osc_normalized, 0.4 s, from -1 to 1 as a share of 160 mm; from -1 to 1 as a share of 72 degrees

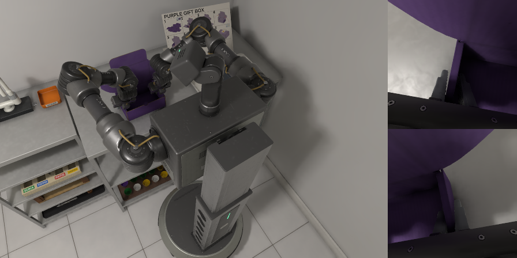R 562 -46 30, 44 -2 -90, -4 -100 0, 9. L 570 167 29, 45 14 -88, -3 -98 -17, 19. Base. Camera -370 346 1091, 47 -33 -82, -54 -84 3

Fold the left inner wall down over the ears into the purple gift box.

[-0.090, -0.098, 0.467, 0.001, 0.054, 0.020, 0.17, -0.002, -0.010, 0.195, -0.088, -0.001, 0.000, 0.30, 0.000, 0.000, 0.000]
